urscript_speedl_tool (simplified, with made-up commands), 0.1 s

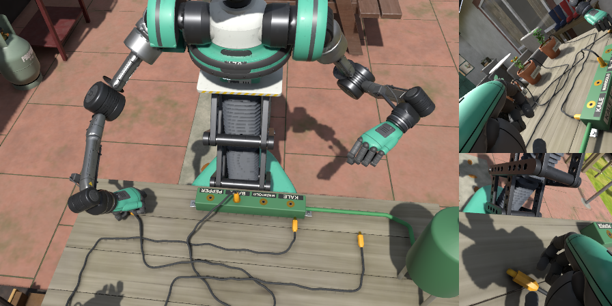R -336 1018 607, -2 100 1, 75 1 66, 17, tips 17 24 106, 17 70 108, 6 43 74, -10 40 66, -21 39 60. L 308 839 634, -33 91 -25, 75 41 53, 18, tips 17 -24 106, 17 -70 108, 6 -43 74, -10 -40 66, -21 -39 60. Base. Camera 1035, -3 78 63, 100 4 0

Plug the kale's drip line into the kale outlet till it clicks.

right: speedl(in_tool([-0.009, 0.000, 0.029, -0.03, 0.00, -0.07]), a=5)
right: rq_move(209)
right: set_thumb([0.000, 0.000, 0.000])
right: set_index([0.000, 0.000, 0.000])
right: set_middle([0.000, 0.000, 0.000])
right: set_ring([0.000, 0.000, 0.000])
right: set_little([0.000, 0.000, 0.000])
left: speedl(in_tool([0.000, 0.000, 0.000, 0.00, 0.00, 0.00]), a=5)
left: rq_move(207)
left: set_thumb([0.000, 0.000, 0.000])
left: set_index([0.000, 0.000, 0.000])
left: set_middle([0.000, 0.000, 0.000])
left: set_ring([0.000, 0.000, 0.000])
left: set_little([0.000, 0.000, 0.000])
set_base([0.000, 0.000, 0.00])
